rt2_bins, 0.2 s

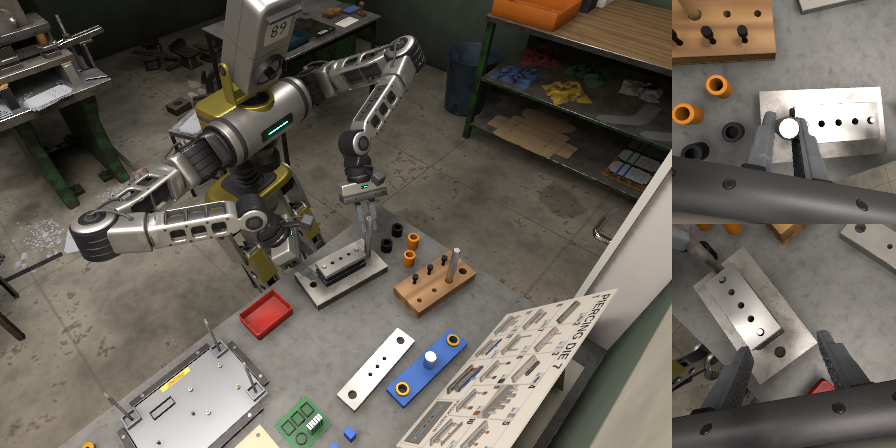R 387 -214 144, 35 35 -87, 71 -70 0, 65. L 430 -37 142, 41 -29 -87, -57 -82 0, 17. Base. Camera 836 -658 935, -44 53 -73, 79 61 -3

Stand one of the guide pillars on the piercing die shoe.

0 128 128 128 128 128 128 105 128 128 127 128 128 128 237 128 128 128
